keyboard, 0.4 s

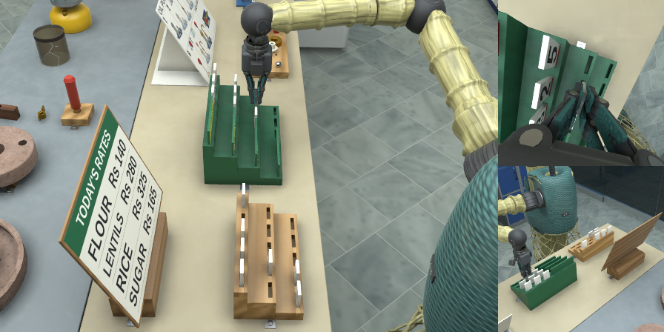R 37 898 1262, 1 100 0, 100 -1 0, 6. Camera 1027, 1 68 73, 100 -2 0

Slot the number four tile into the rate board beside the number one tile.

> a1 f7 s1 x6
